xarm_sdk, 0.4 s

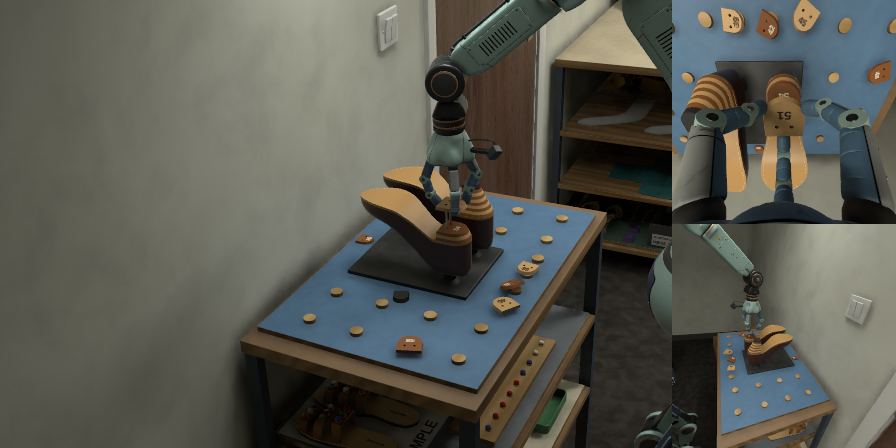R 455 138 202, -3 0 -100, 51 86 -2, 45, tips 0 -30 146, 26 15 146, -27 15 146. Base. Camera -188 1582 1001, 47 -75 -47, -86 -50 -7
arm.set_servo_cartesian([455.2, 138.3, 202.4, -179.1, -1.6, 149.6])
arm.set_gripper_position(267)
arm.move_thumb(0.0, -30.0, 145.9)
arm.move_index(26.0, 15.5, 146.0)
arm.move_middle(-27.0, 15.0, 145.9)
base.move(0.0, 0.0, 0.0)

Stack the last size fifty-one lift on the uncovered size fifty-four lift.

arm.set_servo_cartesian([455.3, 138.1, 199.5, -179.1, -1.5, 149.8])
arm.set_gripper_position(181)
arm.move_thumb(0.0, -20.9, 142.9)
arm.move_index(13.3, 7.8, 140.6)
arm.move_middle(-13.8, 7.7, 141.2)
base.move(0.0, 0.2, 0.0)
